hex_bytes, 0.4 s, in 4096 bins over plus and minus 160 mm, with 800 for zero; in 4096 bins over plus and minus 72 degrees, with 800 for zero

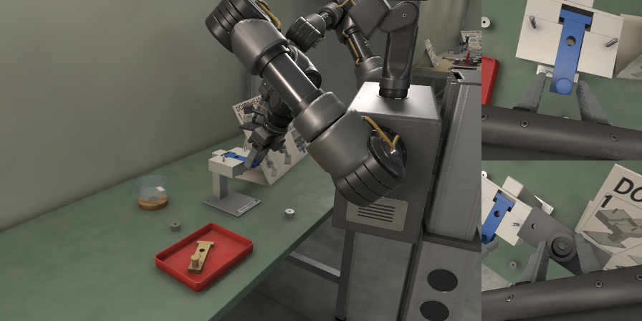R 58 327 1170, -39 92 -6, -14 0 99, 38. L 40 404 987, -37 88 28, 61 1 80, 46. Camera 570, 0 38 93, 100 0 0

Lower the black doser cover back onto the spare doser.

800800800800800800FEF84E7E86C27FF7FB7F7957
